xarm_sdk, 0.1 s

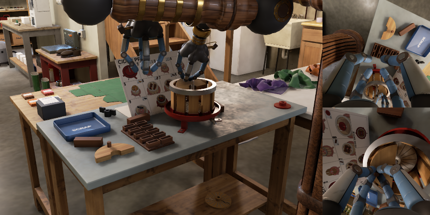R 632 2 208, 39 -3 -92, -58 77 -27, 11, tips 0 -15 179, 16 0 179, 0 16 179, -14 0 179. L 494 338 329, 0 0 -100, 50 87 0, 41, tips 0 30 179, 30 0 179, 0 -30 179, -30 0 178. Camera -431 1005 605, 73 -58 -35, -63 -78 -1
right.set_servo_cartesian([632.3, 2.3, 207.9, -163.4, 16.3, -138.0])
right.set_gripper_position(46)
right.move_thumb(0.0, -14.7, 178.7)
right.move_index(15.8, -0.4, 178.7)
right.move_middle(-0.1, 15.6, 179.3)
right.move_ring(-14.5, -0.1, 179.3)
left.set_servo_cartesian([494.5, 337.7, 329.3, 179.8, 0.0, 150.3])
left.set_gripper_position(176)
left.move_thumb(0.0, 30.1, 178.7)
left.move_index(30.0, 0.1, 178.6)
left.move_middle(-0.4, -30.1, 178.7)
left.move_ring(-29.7, -0.3, 178.5)

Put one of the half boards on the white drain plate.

right.set_servo_cartesian([632.5, 1.6, 165.9, -163.4, 16.4, -138.0])
right.set_gripper_position(0)
right.move_thumb(0.0, -7.0, 174.7)
right.move_index(3.9, -0.2, 171.9)
right.move_middle(-0.1, 1.6, 171.3)
right.move_ring(-2.5, -1.1, 173.3)
left.set_servo_cartesian([494.7, 337.4, 329.4, 179.9, 0.0, 150.3])
left.set_gripper_position(175)
left.move_thumb(0.0, 30.0, 178.1)
left.move_index(29.9, 0.2, 178.6)
left.move_middle(-0.3, -30.1, 178.7)
left.move_ring(-29.8, 0.0, 177.9)
